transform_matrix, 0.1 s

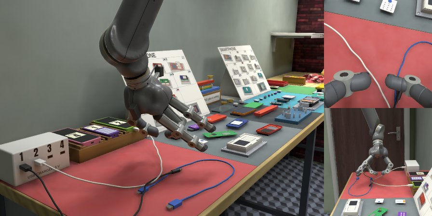R 566 6 902, 5 -52 -85, -98 -17 5, 19, tips 0 -22 158, 30 124 157, 0 20 160, -30 123 159. Camera 52 652 1161, 61 -76 -22, -78 -62 1
matrix: 0.168 -0.985 0.047 0.566 -0.835 -0.167 -0.525 0.006 0.525 0.049 -0.850 0.902; gripper: 0.019; thumb: 0.000 -0.022 0.158; index: 0.030 0.124 0.157; middle: 0.000 0.020 0.160; ring: -0.030 0.123 0.159

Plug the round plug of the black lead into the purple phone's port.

matrix: -0.031 -0.995 -0.094 0.535 -0.862 0.074 -0.502 0.024 0.507 0.065 -0.860 0.891; thumb: 0.000 -0.022 0.157; index: 0.030 0.123 0.158; middle: 0.000 0.021 0.160; ring: -0.030 0.125 0.157
